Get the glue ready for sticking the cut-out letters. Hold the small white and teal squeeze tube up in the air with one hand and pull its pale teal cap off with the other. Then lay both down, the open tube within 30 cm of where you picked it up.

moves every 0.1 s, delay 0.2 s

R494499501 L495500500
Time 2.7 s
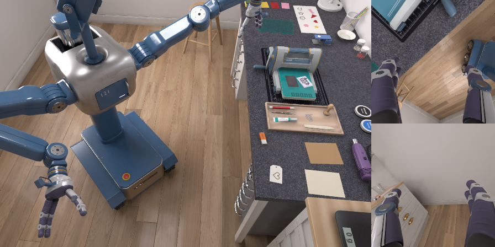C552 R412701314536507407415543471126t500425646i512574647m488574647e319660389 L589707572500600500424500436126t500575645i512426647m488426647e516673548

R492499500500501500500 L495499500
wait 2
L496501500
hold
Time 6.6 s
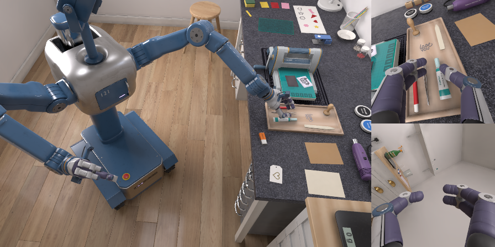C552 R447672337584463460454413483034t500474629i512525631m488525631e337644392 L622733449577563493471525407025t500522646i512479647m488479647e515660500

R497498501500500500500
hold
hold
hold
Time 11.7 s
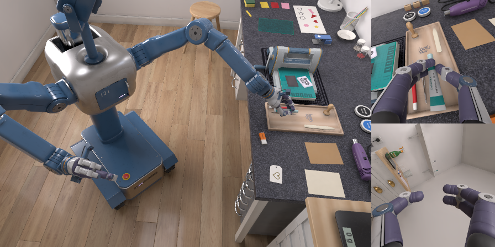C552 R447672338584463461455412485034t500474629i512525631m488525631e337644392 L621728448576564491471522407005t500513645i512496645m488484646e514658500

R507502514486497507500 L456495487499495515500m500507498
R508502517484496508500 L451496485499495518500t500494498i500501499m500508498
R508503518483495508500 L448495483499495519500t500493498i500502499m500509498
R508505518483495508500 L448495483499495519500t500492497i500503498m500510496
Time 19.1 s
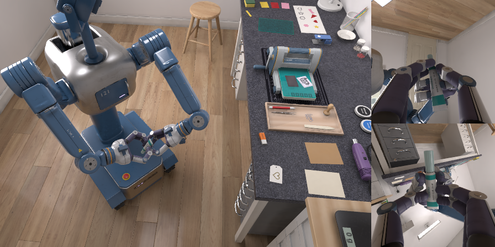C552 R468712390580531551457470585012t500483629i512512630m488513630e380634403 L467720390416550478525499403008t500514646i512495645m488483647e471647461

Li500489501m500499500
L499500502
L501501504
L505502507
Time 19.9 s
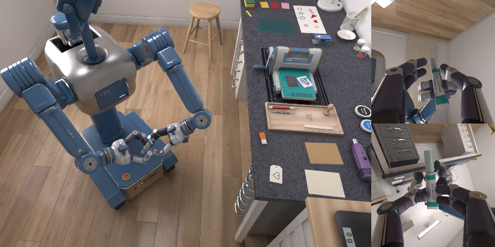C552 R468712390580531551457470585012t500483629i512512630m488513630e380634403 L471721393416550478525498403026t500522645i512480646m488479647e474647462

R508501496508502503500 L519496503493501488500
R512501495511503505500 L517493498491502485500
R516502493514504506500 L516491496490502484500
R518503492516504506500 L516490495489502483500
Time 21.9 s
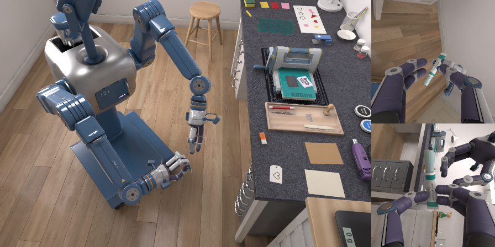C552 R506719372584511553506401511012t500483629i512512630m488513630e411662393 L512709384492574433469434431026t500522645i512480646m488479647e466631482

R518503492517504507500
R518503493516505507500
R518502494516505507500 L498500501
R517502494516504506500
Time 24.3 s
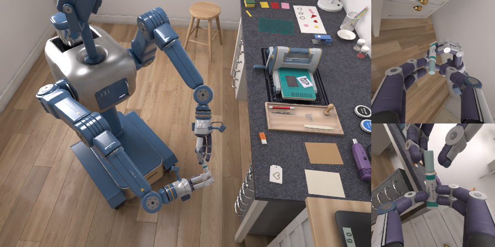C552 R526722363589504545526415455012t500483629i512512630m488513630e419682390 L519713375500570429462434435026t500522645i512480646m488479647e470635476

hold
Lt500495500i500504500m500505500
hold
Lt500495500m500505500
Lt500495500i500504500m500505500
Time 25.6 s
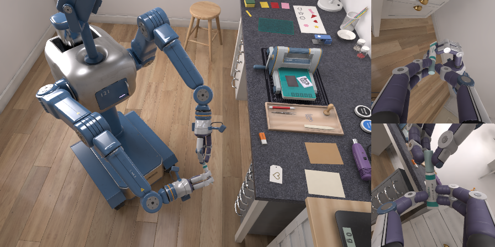C552 R526722363589504545526415455012t500483629i512512630m488513630e419682390 L519713375500570429463434435006t500512646i512490647m488487647e470635476

Lt500491497i500505498m500507498
Lt500486494i500509496m500511496
Lt500487494i500510496
Lt500487494i500511495m500511495
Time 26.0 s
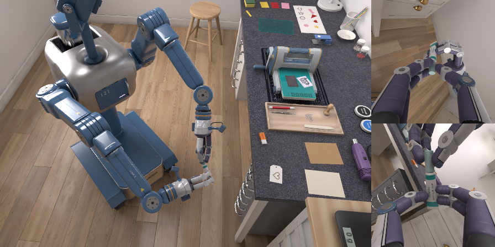C552 R526722363589504545526415455012t500483629i512512630m488513630e419682390 L519713375500570429463434435004t500511645i512492646m488489647e470635476

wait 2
L498499502t500487494i500512494m500511495
hold
L497498503t500486493m500512495
L497498504
L497497504t500484493i500513494m500513495
L496496505t500483492i500514493m500514494
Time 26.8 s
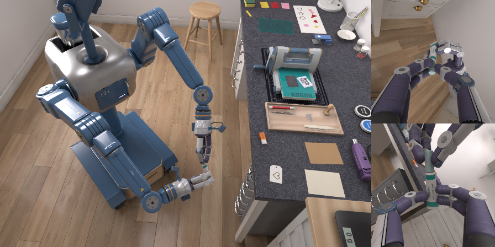C552 R526722363589504545526415455012t500483629i512512630m488513630e419682390 L519713375500570429463434435003t500511645i512492646m488489646e469635476

L496496506
L496496506m500515493
L495495506
L495495506
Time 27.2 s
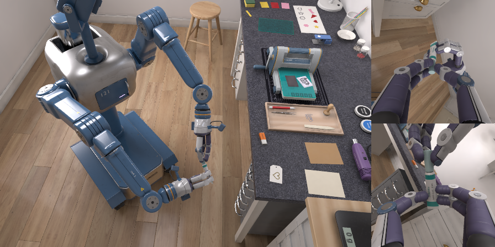C552 R525722364589504545526415455012t500483629i512512630m488513630e419681391 L519713376500570429463434435002t500510645i512492646m488489647e469634477

L497497505t500492496i500500501m500511496
L497498504
L497498504
Lt500494497i500499501
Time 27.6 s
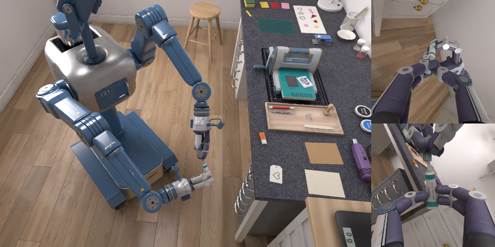C552 R526722363589504545526415455012t500483629i512512630m488513630e420682390 L518711378500570429463434435000t500504642i512503641m488492646e468633478

L498498503t500493497
hold
Li500500501
Lm500509496
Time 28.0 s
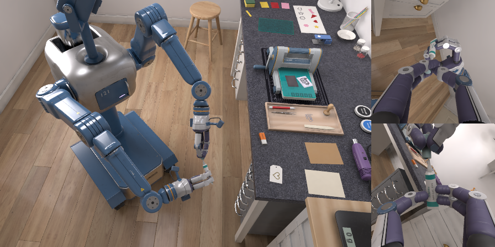C552 R526722363589504545526415455012t500483629i512512630m488513630e420682390 L517711378500570429463434435000t500504643i512503642m488492646e468633479

Rt500516489i500488493m500487493
Rt500514491i500490494m500489494 L498498504t500494498i500499501m500508497
Rt500512492i500491495m500490495 L498496508500500499500
Rt500511493i500492496m500491496 L503497512502500497500t500495498
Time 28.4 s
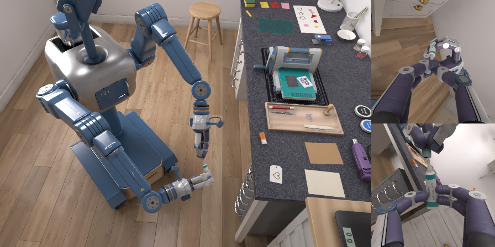C552 R526722363589504545526415455012t500483629i512512630m488513630e420682390 L517711379500570429463434435000t500504643i512503642m488492646e468632479

Rt500510494i500493497m500492497 L511499514504500494500
Rt500509495i500494497m500493497 L523503514506499491500
L534507514508498488500i500499501
L541512513510498485500t500494497
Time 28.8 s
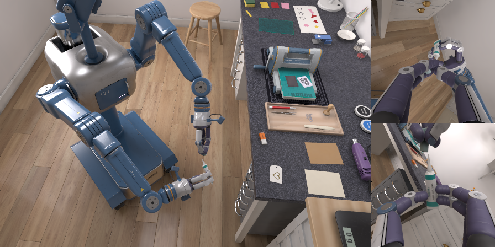C552 R526722363589504545526415455013t500483630i512512631m488513630e419682390 L520710383503572431460438433000t500504644i512503643m488492646e468631482

Rt500508495 L545515512511498484500t500493497i500500501m500509497
Ri500494497 L546515511511498484500t500492496i500501500m500510496
Rm500494497 L547515512511498483500
L548516512511498483500t500491495i500502499m500511495
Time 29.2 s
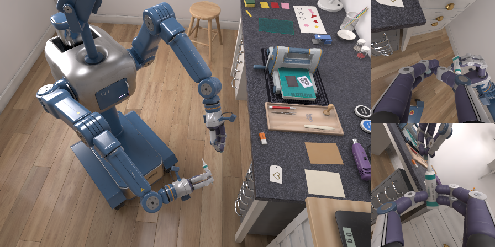C552 R526722363589504545526415455013t500482630i512512631m488513631e419682390 L537715388519579442451457425000t500503644i512503643m488492646e476634482

L548516512511498483500t500491496
L548516512511497483500m500510496
L548516513511497483500
L547516513511498483500
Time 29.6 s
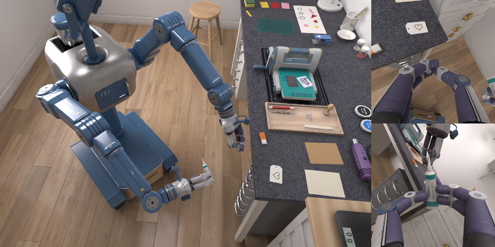C552 R526722363589504545526415455013t500482630i512512631m488513631e419682390 L559722393539580455445481419000t500503644i512503643m488493646e485640478

L547516513511498483500
L546516513511497483500
L545517513511497483500
L538517512509498486500
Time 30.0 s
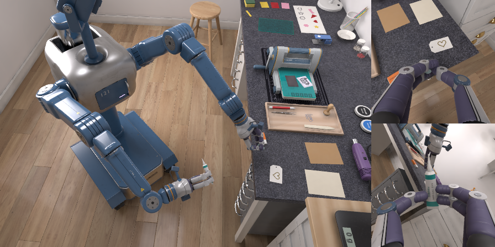C552 R526722363589504545526415455013t500482630i512512631m488513631e419682390 L580729398559575469445508417000t500503644i512503643m488493646e494650474

L531517511507498488500
L520516509505499491500
L510516507503499494500
L502514506t500493496i500501500m500509496
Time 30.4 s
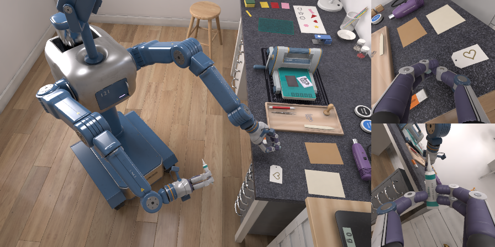C552 R526722363589504545526415455014t500482630i512512631m488513631e419682390 L599736402573565480451530418000t500503644i512503643m488493646e501663469

L498512505t500495497i500500501m500508497
L497509504
L497505504
Rt500508496 Lm500508497
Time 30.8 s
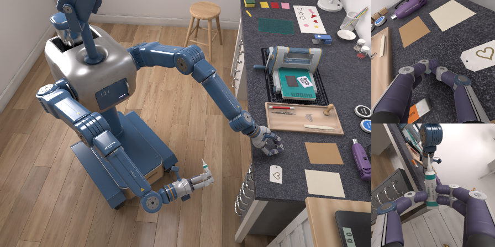C552 R526722363589504545526415455014t500482630i512512631m488513631e420682390 L602743403576562483453534418000t500503644i512503643m488493647e503669467

L496500504
hold
hold
hold
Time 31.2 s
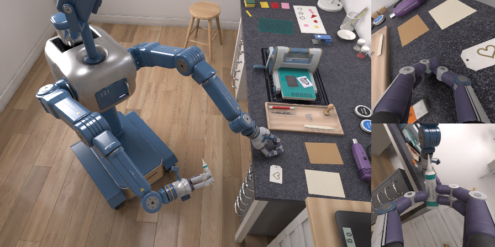C552 R526722363589504545526415455014t500482630i512512631m488513631e420682390 L602744403576562482454534418000t500504644i512503643m488493647e504670467

hold
R498499504
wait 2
Lt500493497
Lt500494497
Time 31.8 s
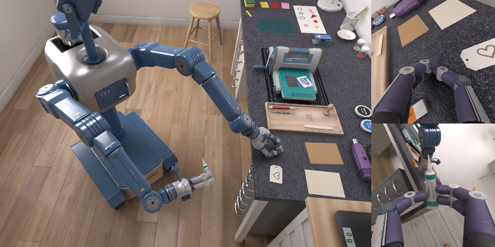C552 R526722363589504545526415455014t500482630i512512631m488513631e420682390 L602744403576562482454534418000t500504644i512503643m488492647e504670467

hold
Lt500496498i500498501m500507497
Lt500503500i500491502m500501498
Lt500510501i500484503m500494499
L497500505t500513502i500481504m500492500
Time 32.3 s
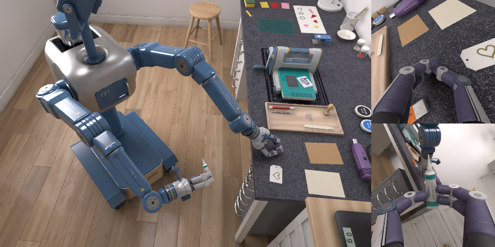C552 R526722363589504545526415455014t500482630i512512631m488513631e420682390 L602744403576562482454534418000t500504644i512503643m488492647e504670467

Li500483504m500493500
Lt500506501i500487503m500498499
Lt500504500i500489502
Lt500504500i500489502m500505498
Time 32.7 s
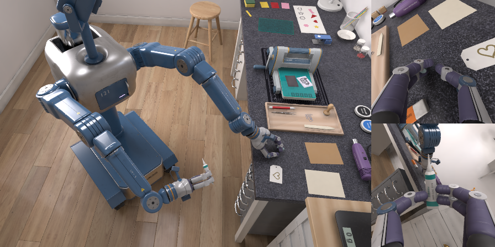C552 R526722363589504545526415455014t500482630i512512631m488513631e420682390 L602744403576562482454534418011t500514645i512491645m488481648e504670467

Li500490502
Lt500504501i500491502m500508497
Li500493502m500508497
Lm500508498
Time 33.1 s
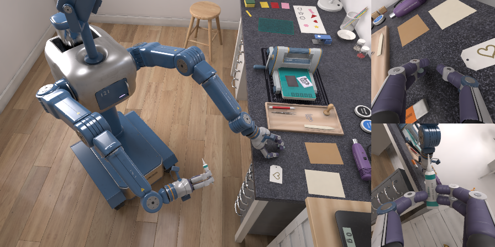C552 R526722363589504545526415455014t500482630i512512631m488513631e420682390 L602744403576562482454534418017t500516645i512484646m488479648e504670467

Li500498501
Li500518498m500482501
Lm500482501
Li500517497m500481501
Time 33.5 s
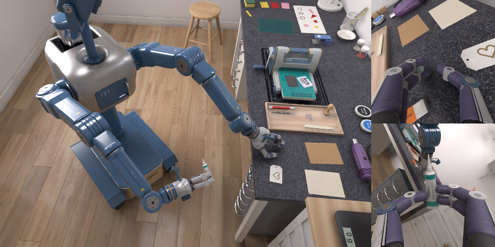C552 R526722363589504545526415455014t500482630i512512631m488513631e420682390 L602744403576562482454534418017t500516645i512476648m488489644e504670467

Li500503500m500479501
Lt500504501i501491503m500479499
Lt500503501i500503499m500479498
Li500506498m500493499
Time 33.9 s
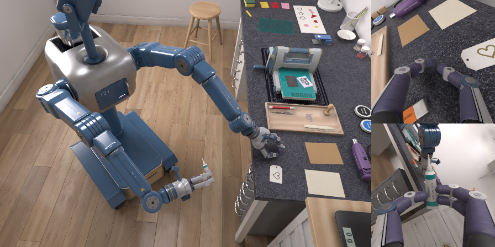C552 R526722363589504545526415455014t500482630i512512631m488513631e420682390 L602744403576562482454534418019t500516645i512493646m488468646e504670467

Lm500504500
Lm500509501
Lm500508501
hold
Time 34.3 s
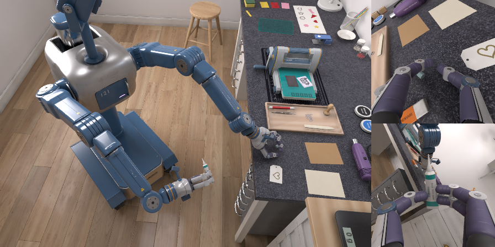C552 R526722363589504545526415455014t500482630i512512631m488513631e420682390 L602744403576562482454534418026t500517645i512494646m488453645e504670467

hold
hold
L497496504
L496491504
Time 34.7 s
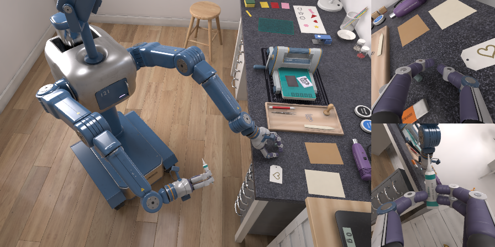C552 R526722363589504545526415455014t500482630i512512631m488513631e420682390 L602744403576562482454534418022t500517645i512495646m488461646e504670467

L495484503500500501500t500502501
L492479502498501503500
L486477500496501506500m500500501
L481480498494501509500
